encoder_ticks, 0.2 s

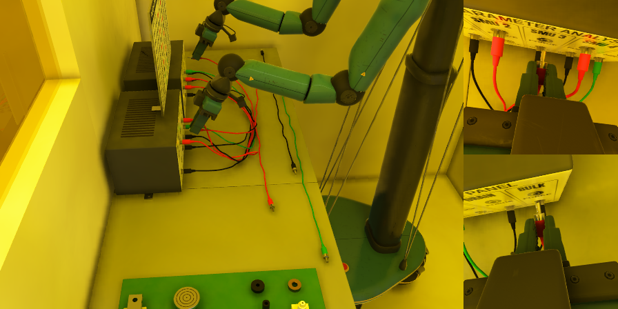R joints 18 15 88 9 -75 -18, 620 -352 122, 50 0 -87, 0 -100 0, 12. L joints -11 14 91 -6 -75 12, 622 129 122, 50 0 -87, 0 -100 0, 12. Torso joints 802. Base. Camera 561 1235 895, -3 -78 -62, -100 6 -2
2248,2224,3053,2147,1193,1848,12,1918,2204,3081,1982,1193,2180,12,802,0,0,2048

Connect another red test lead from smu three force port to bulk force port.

2237,2276,2997,2124,1137,1863,6,1924,2234,3046,1989,1176,2174,6,802,0,0,2048
